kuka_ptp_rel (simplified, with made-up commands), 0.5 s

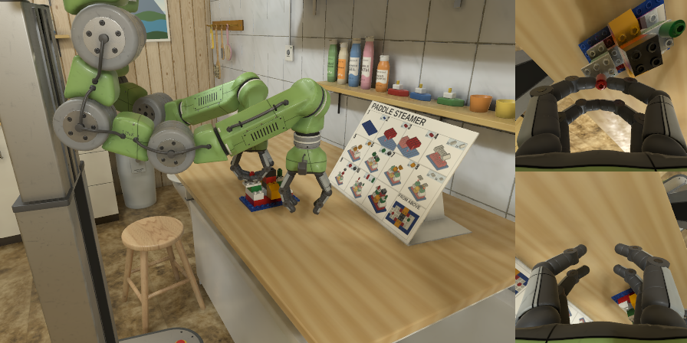R joints 7 -24 79 57 120 147 -38, 466 -242 956, 0 0 -100, -88 48 0, 40, tips 18 -28 146, 18 28 146, -18 27 146, -18 -27 146. L joints -35 -26 83 53 127 141 -42, 392 -33 949, -2 -3 -100, 92 -39 0, 10, tips 18 13 130, 18 -13 130, -18 -6 130, -18 4 130. Torso joints 758. Base. Camera 132 -988 1360, 26 89 -36, 96 -29 -2

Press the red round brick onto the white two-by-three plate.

R: GRIP(40.0)
L: PTP_REL {A1 -1.08, A2 0.64, A3 -1.62, A4 0.00, A5 -0.60, A6 -1.44, A7 1.48}
L: GRIP(0.0)
